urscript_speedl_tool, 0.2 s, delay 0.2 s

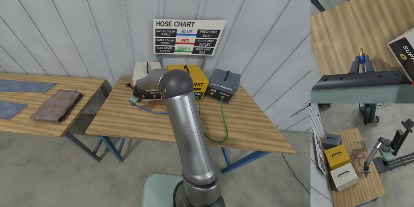R -170 574 564, -39 90 17, 40 0 92, 17. Camera 1516, 0 71 70, 100 0 0

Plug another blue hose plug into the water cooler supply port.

speedl(in_tool([-0.014, 0.037, -0.002, -0.33, -0.04, 0.67]), a=5)
rq_move(255)
